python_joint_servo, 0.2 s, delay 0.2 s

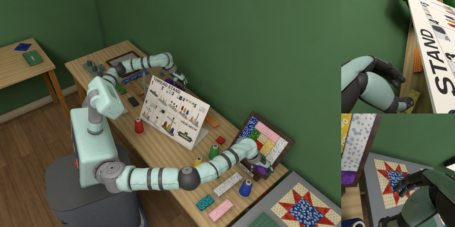R joints 107 59 -92 52 -123 78 -147, 726 -390 217, 0 0 -100, 82 -57 0, 50, tips 13 8 105, 20 71 105, 5 70 105. L joints 77 73 -44 84 116 -81 17, 622 295 218, 0 0 -100, -82 57 0, 27, tips 13 -20 105, 20 -59 106, 5 -59 105. Torso joints 176. Base. Camera 92 -837 1287, 26 64 -72, 93 -38 1
right.servo_j([1.867, 1.030, -1.607, 0.903, -2.155, 1.365, -2.559])
right.gripper.move(0.050)
right.move_thumb(0.013, 0.008, 0.105)
right.move_index(0.020, 0.071, 0.105)
right.move_middle(0.005, 0.070, 0.105)
left.servo_j([1.343, 1.271, -0.770, 1.470, 2.020, -1.415, 0.290])
left.gripper.move(0.027)
left.move_thumb(0.013, -0.020, 0.105)
left.move_index(0.020, -0.059, 0.106)
left.move_middle(0.005, -0.059, 0.105)
torso.move(0.176)
base.move(0.000, 0.000, 0.000)

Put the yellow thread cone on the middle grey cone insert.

right.servo_j([1.833, 1.057, -1.608, 0.973, -2.173, 1.334, -2.492])
right.gripper.move(0.060)
right.move_thumb(0.013, 0.002, 0.105)
right.move_index(0.020, 0.077, 0.105)
right.move_middle(0.005, 0.077, 0.106)
left.servo_j([1.402, 1.231, -0.788, 1.446, 2.013, -1.450, 0.333])
left.gripper.move(0.039)
left.move_thumb(0.013, -0.011, 0.105)
left.move_index(0.020, -0.067, 0.106)
left.move_middle(0.005, -0.067, 0.105)
base.move(0.000, 0.001, 0.000)
